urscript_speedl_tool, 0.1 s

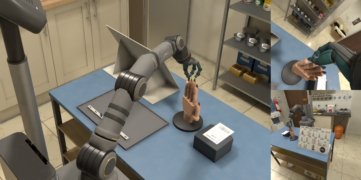R 229 870 1277, -2 100 0, 89 2 45, 9, tips 18 36 104, 18 48 103, 4 68 106. Base. Camera 1111, 0 59 80, 100 0 0

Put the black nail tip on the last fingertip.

speedl(in_tool([0.006, -0.008, 0.014, 0.05, 0.03, 0.00]), a=5)
rq_move(255)
set_thumb([0.000, 0.000, 0.000])
set_index([0.000, 0.000, 0.000])
set_middle([0.000, 0.000, 0.000])
set_base([0.000, 0.000, 0.00])
